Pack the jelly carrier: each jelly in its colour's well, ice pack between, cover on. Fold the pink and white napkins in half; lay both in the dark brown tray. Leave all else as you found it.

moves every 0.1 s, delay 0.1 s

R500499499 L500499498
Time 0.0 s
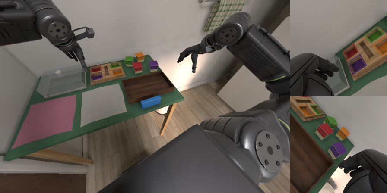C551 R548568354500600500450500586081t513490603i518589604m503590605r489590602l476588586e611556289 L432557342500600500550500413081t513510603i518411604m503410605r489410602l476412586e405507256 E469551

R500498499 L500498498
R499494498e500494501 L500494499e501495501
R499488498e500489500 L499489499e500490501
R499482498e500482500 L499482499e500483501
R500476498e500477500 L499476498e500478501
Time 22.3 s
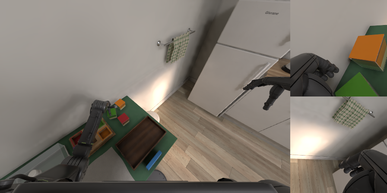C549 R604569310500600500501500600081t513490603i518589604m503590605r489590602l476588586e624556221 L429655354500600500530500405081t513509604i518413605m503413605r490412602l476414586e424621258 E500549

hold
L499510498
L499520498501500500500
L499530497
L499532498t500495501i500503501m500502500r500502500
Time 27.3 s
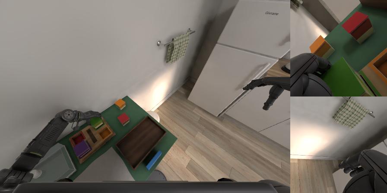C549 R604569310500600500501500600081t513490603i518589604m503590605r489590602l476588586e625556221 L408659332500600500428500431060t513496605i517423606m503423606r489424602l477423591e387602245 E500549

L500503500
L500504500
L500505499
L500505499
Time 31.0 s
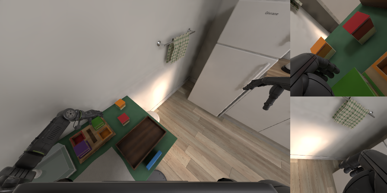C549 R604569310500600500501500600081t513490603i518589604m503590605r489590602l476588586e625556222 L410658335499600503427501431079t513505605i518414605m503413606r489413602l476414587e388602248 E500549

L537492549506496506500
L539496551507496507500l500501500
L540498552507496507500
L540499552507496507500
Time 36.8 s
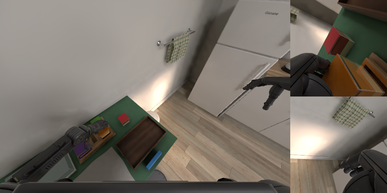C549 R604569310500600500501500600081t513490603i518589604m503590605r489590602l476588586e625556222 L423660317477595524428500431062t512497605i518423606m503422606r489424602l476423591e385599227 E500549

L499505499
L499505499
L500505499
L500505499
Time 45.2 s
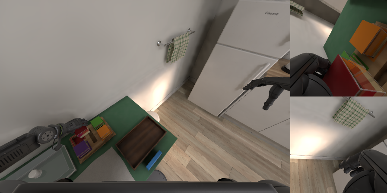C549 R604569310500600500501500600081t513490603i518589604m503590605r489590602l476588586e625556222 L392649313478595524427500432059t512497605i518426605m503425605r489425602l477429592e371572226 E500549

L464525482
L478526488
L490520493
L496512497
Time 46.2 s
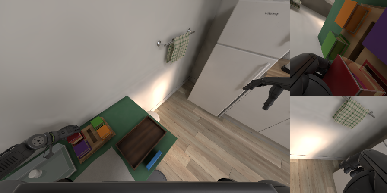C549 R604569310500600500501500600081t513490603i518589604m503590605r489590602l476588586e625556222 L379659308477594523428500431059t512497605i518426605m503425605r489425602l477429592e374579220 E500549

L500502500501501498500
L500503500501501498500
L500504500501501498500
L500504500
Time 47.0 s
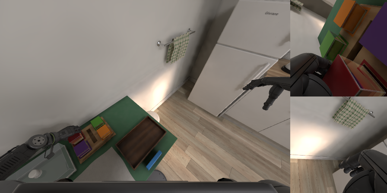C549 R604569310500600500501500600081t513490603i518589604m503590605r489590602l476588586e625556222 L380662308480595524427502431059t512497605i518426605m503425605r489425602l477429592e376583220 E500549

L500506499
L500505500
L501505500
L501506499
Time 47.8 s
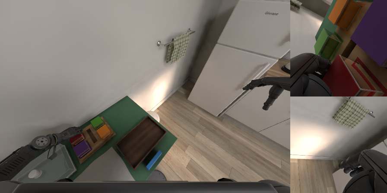C549 R604569310500600500501500600081t513490603i518589604m503590605r489590602l476588586e625556222 L380666308480595524427502431059t512497605i518426605m503425605r489425602l477429592e378587220 E500549

L500501499t499494500i500504500m500501500r501501500
Lt501500500i500500501m500501500r500501500
Lt500501500i500499500m500499500r500499500l500499500
Lt500501500i500498500m500498500r500498500l500498500
Lt500502500i500498500m500497500r500497500
Lt500502500i500497500m500497500r500497500l500497500
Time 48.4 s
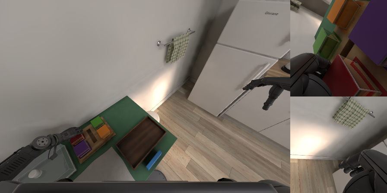C549 R604569310500600500501500600081t513490603i518589604m503590605r489590602l476588586e625556222 L380667308480595524427502431063t512499604i518423605m503423605r489423602l477427592e378587221 E500549

Lt501508500i500492500m500493500r500493500l500493498
Li500492499l500491497
Lt501505500l500492497
Li499499500l500495498
Lt500499500i499501500l500497499
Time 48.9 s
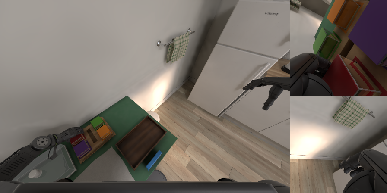C549 R604569310500600500501500600081t513490603i518589604m503590605r489590602l476588586e625556222 L380667308480595524427502431079t512507604i518415605m503416605r489416602l477418589e378588221 E500549

hold
hold
Rt500505501i500495501m500494500r500495500l500496502 L500487500e493487499
Rt500511501i500489501m500489500r500489500l500492504 L501473500e488475497
Rt500511501i500488501m500488500r500488500l500492504 L509459501501498497500e485466494
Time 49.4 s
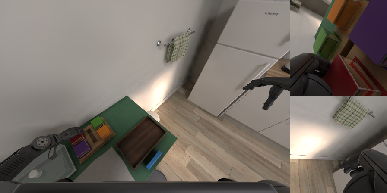C549 R604569310500600500501500600081t513490604i518588605m503589605r489589602l476587586e625556222 L380666308480595524427502431077t512506604i517416605m503416605r489416602l477417588e378587220 E500549

Rt500512500i500488500m500488500r500488500l500494503 L519453502503496494500
Rt500511500i500489500m500488500r500488500l501493503 L533456504505492490500
Rt500512500i500489500m500488500r500488500l501491502 L544463506506490486500e499489487
Rt500505500i500498500m500499500r500494500l500491501 L551469507507488484500e506504485
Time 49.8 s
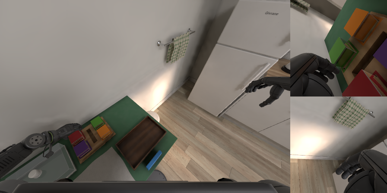C549 R604569310500600500501500600055t513505605i518572606m503573605r490574602l476578591e625556222 L384653309483595526431507428077t512506604i517416605m503416605r489416602l477417588e374576218 E500549

Rt501520497i500491499m500495499r500495500l500491500 L554472507508487483500e513518482
Rt500502500i500496500m500496500r500497500l500499500 L555473507509486482500e522532478
Rt500502500m500495500l500497500 L555474507509486482500e532545476
Rt500508499i500494499m500497500 L554474508509487482500e542555477
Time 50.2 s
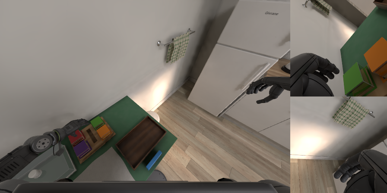C549 R604569310500600500501500600032t513520604i518563605m503566605r490565602l477567592e625556222 L401643311496595532444524421077t512506604i517416605m503416605r489416602l477417588e377580212 E500549

Rt500498500i500501500m500499500 L552475508508487483500e549557481
L547477507507489485500e550552486
L541480506506490487500e548544491
Ri500501500 L532485505505492490500
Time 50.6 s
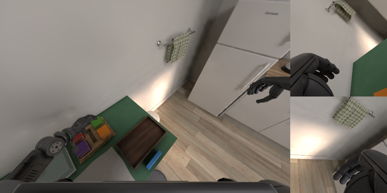C549 R604568310500600500501500600032t513518604i518562605m503564605r490564602l477566592e625556222 L419635314508591540462540417077t512506604i517416605m503416605r489416602l477417588e391598205 E500549

L523489503504494492500
L514494501
hold
L502498500
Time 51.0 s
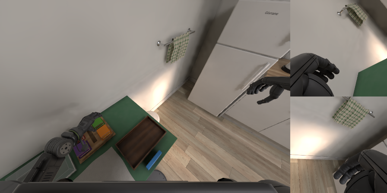C549 R604569310500600500501500600036t513515604i518563605m503564605r490564602l477566592e624556222 L428631315514588545473547416077t512506604i517416605m503416605r489416602l477417588e402607204 E500549

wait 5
R499499499
hold
hold
R499499499 B497498500
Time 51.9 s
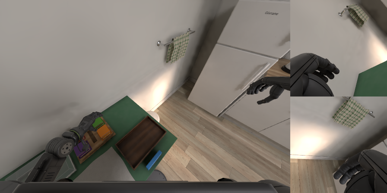C549 R604568310500600500501500600036t513515604i518563605m503564605r490564602l477566592e625556222 L428631316514588546473548416077t512506604i517416605m503416605r489416602l477417588e403607204 E500549

B487494501
B473487501
B461481502
B452477502
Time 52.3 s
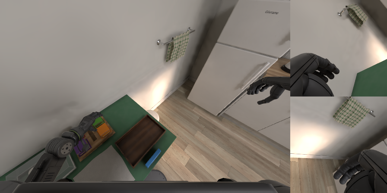C549 R604568309500600499501501600036t513515604i518563605m503564605r490564602l477566592e626556219 L429631314515588545474547416077t512506604i517416605m503416605r489416602l477417588e404607200 E500549

B448476502
B450476502
B456478502
B464483502
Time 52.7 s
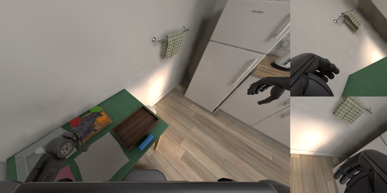C549 R603568310500600500501500600036t513515604i518563605m503564605r490564602l477566592e624556223 L428630316514588546473548416077t512506604i517416605m503416605r489416602l477417588e402607205 E500549

B476489501
hold
hold
hold
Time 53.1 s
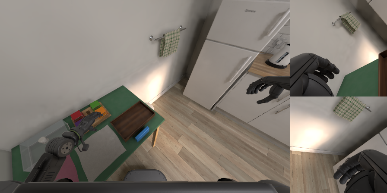C548 R603568310500600501501499600036t513515604i518563605m503564605r490564602l477566592e624556225 L428630317514588546473548417077t512506604i517416605m503416605r489416602l477417588e401608206 E500549

hold
hold
hold
R500499496
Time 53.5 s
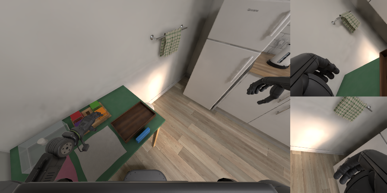C549 R604568310500600500501500600036t513515604i518563605m503564605r490564602l477566592e625556221 L428631315514588545473548416077t512506604i517416605m503416605r489416602l477417588e403607203 E500549

hold
hold
hold
hold
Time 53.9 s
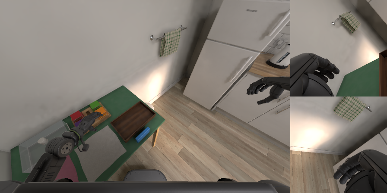C549 R603568310500600500501500600036t513515604i518563605m503564605r490564602l477566592e625556222 L428631316514588546473548416077t512506604i517416605m503416605r489416602l477417588e403607204 E500549

hold
hold
R500501499
R501504499500501500500
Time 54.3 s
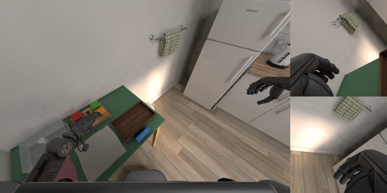C549 R603568310500600500501500600036t513515604i518563605m503564605r490564602l477566592e624556222 L428631316514588546473548416077t512506604i517416605m503416605r489416602l477417588e403607204 E500549

R504508499499503501500
R507514498498504501500e499509496
R509520498497506501500e498513498
R511527497497507502500e497517496
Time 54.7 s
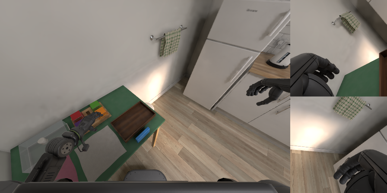C549 R605571309499600499503501600036t513515604i518563605m503564605r490564602l477566592e624557221 L428631316514588546473548416077t512506604i517416605m503416605r489416602l477417588e403607204 E500549

R511534497496507503500e496519495
R509541497495508503500e496523493
R507547497495508504500e494526495
R502553498494508504500e493530497
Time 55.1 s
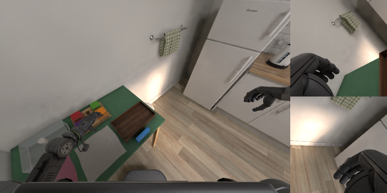C549 R608581309496600495511506599036t513515604i518563605m503564605r490564602l477566592e623563220 L428631316514588546473548416077t512506604i517416605m503416605r489416602l477417588e403607204 E500549

R496559499494507505500e490536501
R488563500493506506500e489538503
R477567503493504506500e487541507
R466569505493501506500e484544511
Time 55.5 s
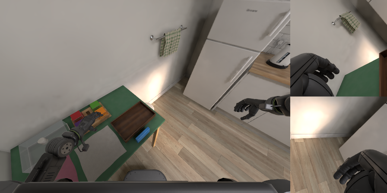C549 R608600308490599488519513597036t513515604i518563605m503564605r490564602l477566592e620574219 L428631316514588546473548416077t512506604i517416605m503416605r489416602l477417588e403607204 E500549

R454569508494499506500e481546517
R441566511495496506500e478547522
R429562514496492506500e476545528
R418555516497489505500e473543533
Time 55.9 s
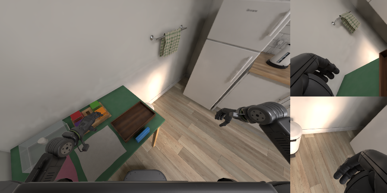C549 R595622310483597481518522596036t513515604i518563605m503564605r490564602l477566592e615588224 L428631316514588546473548416077t512506604i517416605m503416605r489416602l477417588e403607204 E500549

R408548516499486504500e471540538
R401539515501483502500e470535542
R397531512503480501500e469530546
R396522508505478499500e469524548
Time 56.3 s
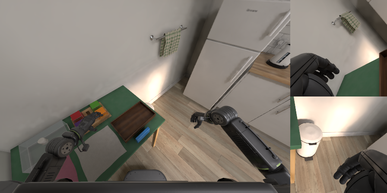C549 R568639316482595476503525597036t513515604i518563605m503564605r490564602l477566592e606601236 L428631316514588546473548416077t512506604i517416605m503416605r489416602l477417588e403607204 E500549

R398515504507477498500e469518550
R402509500509476496500e469512550
R408505495510476495500e470507549
R417502491512476494500e471502547
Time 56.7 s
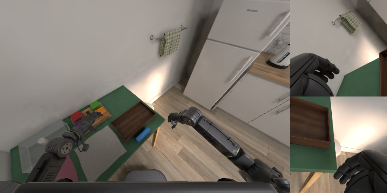C549 R535645319491597478480520596036t513515604i518563605m503564605r490564602l477566592e597608252 L428631316514588546473548416077t512506604i517416605m503416605r489416602l477417588e403607203 E500549

R426501487512476494500e474497545
R436500485513477494500e476494542
R446500484513478494500e478491538
R456501484512480493500e480490534
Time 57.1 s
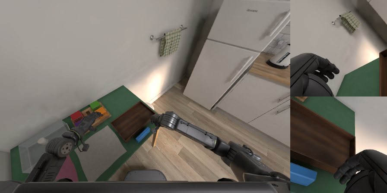C549 R511646316503599490456510589036t513515604i518563605m503564605r490564602l477566592e588608267 L428631316514588546474548416077t512506604i517416605m503416605r489416602l477417588e403607203 E500549

R464501485511482494500e482489530
R472502486510485494500e485490526
R479502488509487495500e488490521
R485502491507490496500e490492516
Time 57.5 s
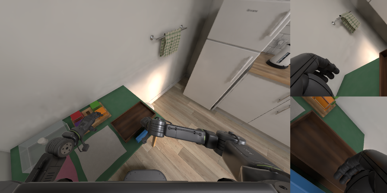C549 R498646312511599505439503579036t513515604i518563605m503564605r490564602l477566592e582605277 L429631315514588546474548416077t512506604i517416605m503416605r489416602l477417588e403607203 E500549

R490501493505492497500e493493512
R495501495503495498500e496496507
Re498497504
hold
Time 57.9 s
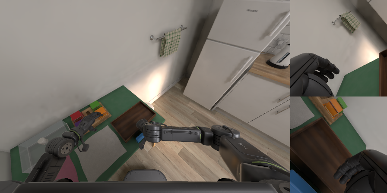C549 R493647310514598513432500573036t513515604i518563605m503564605r490564602l477566592e579603282 L429631315514588546474548416077t512506604i517416605m503416605r489416602l477417588e403607203 E500549

hold
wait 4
R502499499
hold
hold
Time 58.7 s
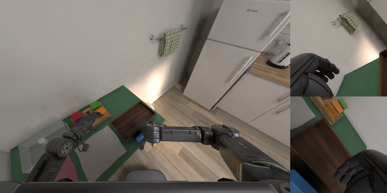C549 R494647310515598513431500573036t513515604i518563605m503564605r490564602l477566592e579602282 L428631315514588546473548416077t512506604i517416605m503416605r489416602l477417588e403607203 E500549

hold
R501509499
R501519499
R501531499
R502538499
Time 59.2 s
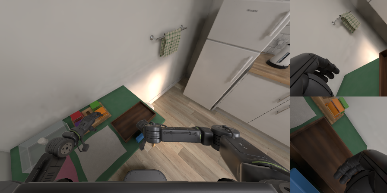C549 R494649310515598513431500573036t513515604i518563605m503564605r490564602l477566592e579603281 L428631315514588546473548416077t512506604i517416605m503416605r489416602l477417588e403607203 E500549

R502538499
R501535498t500503500i500497500m500497500r500497500l500498500
R501527498t500505500i500495500m500495500r500495500l500496500
R500520499r500495500l500496500e497504496
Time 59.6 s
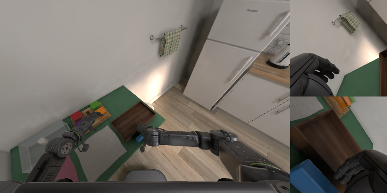C549 R494661310515598513431501573035t513515604i518563605m503563605r490564602l477565592e578607278 L428631315514588546473548416077t512506604i517416605m503416605r489416602l477417588e403607203 E500549

R500512499t500504500i500495500m500495500r500495500l500496500e498502499
Rt500503500i500495500m500495500r500495500l500495500e499500500
Rt500503500i500495500m500495500r500495500l500495500
R501500499t500503500i500495500m500495500r500495500l500495500
